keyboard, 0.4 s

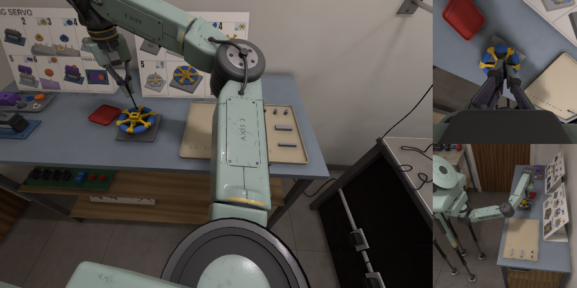R -274 343 489, 0 100 0, 88 0 48, 4. Base. Camera 489, 0 79 62, 100 0 0

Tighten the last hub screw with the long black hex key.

> a2 s2 q26 x4
